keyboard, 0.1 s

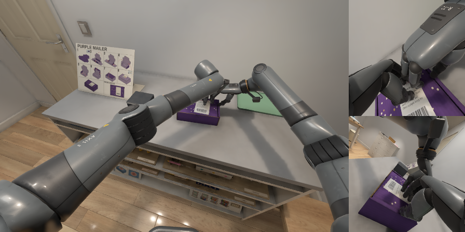R 222 449 548, -31 94 12, -90 -34 29, 24, tips 16 26 123, 25 66 124, 6 66 125, -14 66 121. L 168 455 573, 2 99 -13, -22 -12 -97, 26, tips 17 -26 123, 25 -68 124, 6 -68 124, -14 -68 121. Base. Camera 1389, 0 71 71, 100 0 0

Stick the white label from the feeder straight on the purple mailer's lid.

R> x1
